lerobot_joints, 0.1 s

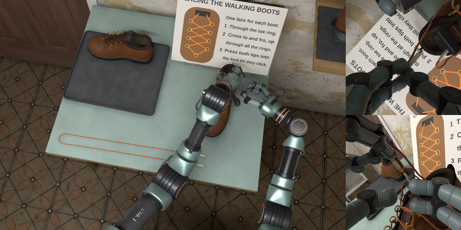R joints 60 0 48 76 -68 50, 777 -26 953, 43 90 -9, 78 -42 -47, 12, tips 0 -15 130, 12 14 131, -12 14 131. L joints 69 -21 62 -12 -78 -37, 798 28 998, 78 -14 -60, -35 70 -62, 0, tips 0 5 146, 12 -3 148, -12 -3 146. Torso joints 489. Base. Camera 147 57 2144, 35 11 -93, 31 -95 1
{"right_j1.pos": 60.4, "right_j2.pos": -0.2, "right_j3.pos": 48.1, "right_j4.pos": 76.0, "right_j5.pos": -67.6, "right_j6.pos": 50.4, "right_grip.pos": 9, "right_thumb_x.pos": 0.0, "right_thumb_y.pos": -15.0, "right_thumb_z.pos": 129.9, "right_index_x.pos": 11.5, "right_index_y.pos": 13.6, "right_index_z.pos": 130.6, "right_middle_x.pos": -11.5, "right_middle_y.pos": 13.7, "right_middle_z.pos": 130.6, "left_j1.pos": 68.6, "left_j2.pos": -20.7, "left_j3.pos": 61.7, "left_j4.pos": -11.8, "left_j5.pos": -78.1, "left_j6.pos": -36.8, "left_grip.pos": 0, "left_thumb_x.pos": 0.0, "left_thumb_y.pos": 4.8, "left_thumb_z.pos": 145.6, "left_index_x.pos": 11.5, "left_index_y.pos": -3.4, "left_index_z.pos": 147.7, "left_middle_x.pos": -11.5, "left_middle_y.pos": -2.5, "left_middle_z.pos": 146.1, "t1.pos": 489.0, "forward.pos": 0.0, "left.pos": 0.0, "turn_left.pos": 0.0}

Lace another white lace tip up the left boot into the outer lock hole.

{"right_j1.pos": 57.2, "right_j2.pos": -1.2, "right_j3.pos": 52.7, "right_j4.pos": 76.9, "right_j5.pos": -64.3, "right_j6.pos": 60.1, "right_grip.pos": 9, "right_thumb_x.pos": 0.0, "right_thumb_y.pos": -15.5, "right_thumb_z.pos": 130.2, "right_index_x.pos": 11.5, "right_index_y.pos": 13.3, "right_index_z.pos": 130.4, "right_middle_x.pos": -11.5, "right_middle_y.pos": 13.6, "right_middle_z.pos": 130.7, "left_j1.pos": 67.9, "left_j2.pos": -20.7, "left_j3.pos": 63.0, "left_j4.pos": -11.4, "left_j5.pos": -78.1, "left_j6.pos": -37.3, "left_grip.pos": 0, "left_thumb_x.pos": 0.0, "left_thumb_y.pos": 0.7, "left_thumb_z.pos": 143.6, "left_index_x.pos": 11.5, "left_index_y.pos": 2.5, "left_index_z.pos": 145.0, "left_middle_x.pos": -11.5, "left_middle_y.pos": -1.2, "left_middle_z.pos": 145.7, "t1.pos": 489.0, "forward.pos": 0.0, "left.pos": 0.2, "turn_left.pos": 0.0}
